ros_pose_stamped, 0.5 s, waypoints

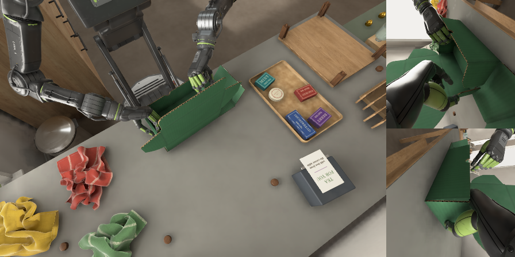R 443 -121 31, 69 9 -72, 2 99 14, 7, tips 13 36 123, 21 56 124, 4 59 125, -13 60 122, -28 62 110. L 438 117 95, 71 5 -71, -8 100 -2, 14, tips 15 -27 124, 15 -68 125, 7 -44 70, -10 -40 62, -22 -40 56. Base. Camera 795 -122 741, -36 16 -92, 53 84 -6
right_pose: {position: {x: 0.4433, y: -0.1207, z: 0.0306}, orientation: {x: 0.032, y: 0.927, z: 0.060, w: 0.368}}
right_gripper: {position: 0.0068}
right_thumb: {thumb_x: 0.0130, thumb_y: 0.0358, thumb_z: 0.1232}
right_index: {index_x: 0.0207, index_y: 0.0564, index_z: 0.1240}
right_middle: {middle_x: 0.0040, middle_y: 0.0589, middle_z: 0.1246}
right_ring: {ring_x: -0.0126, ring_y: 0.0604, ring_z: 0.1220}
right_little: {little_x: -0.0280, little_y: 0.0624, little_z: 0.1097}
left_pose: {position: {x: 0.4384, y: 0.1172, z: 0.0947}, orientation: {x: -0.041, y: 0.923, z: 0.008, w: 0.383}}
left_gripper: {position: 0.0144}
left_thumb: {thumb_x: 0.0151, thumb_y: -0.0266, thumb_z: 0.1244}
left_index: {index_x: 0.0153, index_y: -0.0678, index_z: 0.1254}
left_middle: {middle_x: 0.0066, middle_y: -0.0440, middle_z: 0.0700}
left_ring: {ring_x: -0.0102, ring_y: -0.0403, ring_z: 0.0624}
left_little: {little_x: -0.0216, little_y: -0.0401, little_z: 0.0565}
base: {forward: 0.0000, left: 0.0000, turn_left: 0.000}

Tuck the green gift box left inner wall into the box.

right_pose: {position: {x: 0.4435, y: -0.1211, z: 0.0259}, orientation: {x: 0.032, y: 0.924, z: 0.061, w: 0.376}}
right_gripper: {position: 0.0000}
right_thumb: {thumb_x: 0.0149, thumb_y: 0.0431, thumb_z: 0.1215}
right_index: {index_x: 0.0203, index_y: 0.0549, index_z: 0.1233}
right_middle: {middle_x: 0.0041, middle_y: 0.0578, middle_z: 0.1246}
right_ring: {ring_x: -0.0125, ring_y: 0.0584, ring_z: 0.1211}
right_little: {little_x: -0.0272, little_y: 0.0600, little_z: 0.1088}
left_pose: {position: {x: 0.4316, y: 0.1328, z: 0.1208}, orientation: {x: -0.047, y: 0.973, z: -0.026, w: 0.223}}
left_gripper: {position: 0.0294}
left_thumb: {thumb_x: 0.0151, thumb_y: -0.0157, thumb_z: 0.1244}
left_index: {index_x: 0.0153, index_y: -0.0779, index_z: 0.1254}
left_middle: {middle_x: 0.0066, middle_y: -0.0442, middle_z: 0.0732}
left_ring: {ring_x: -0.0102, ring_y: -0.0403, ring_z: 0.0654}
left_little: {little_x: -0.0216, little_y: -0.0399, little_z: 0.0581}
base: {forward: 0.0001, left: 0.0000, turn_left: 0.000}
